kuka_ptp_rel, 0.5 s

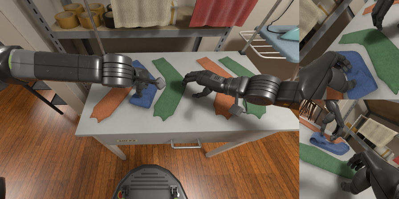R joints 132 69 -141 124 -117 3 -154, 474 -173 863, 29 35 -89, 58 68 45, 47, tips 15 16 125, 21 78 125, 4 78 125, -12 78 122, -28 80 110. L joints 107 31 -96 122 56 -75 79, 467 27 870, 4 0 -100, -95 31 -4, 32, tips 15 -23 125, 21 -70 126, 4 -70 125, -13 -71 121, -28 -73 109. Torso joints 182. Base. Head 0 46. Camera 154 -1 1252, 57 0 -82, 0 -100 0

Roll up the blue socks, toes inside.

R: PTP_REL {A1 -0.21, A2 0.01, A3 0.13, A4 -0.05, A5 -0.06, A6 0.00, A7 0.01}
L: PTP_REL {A1 0.54, A2 0.43, A3 -0.87, A4 1.14, A5 -1.58, A6 0.54, A7 1.56}
L: GRIP(31.7)
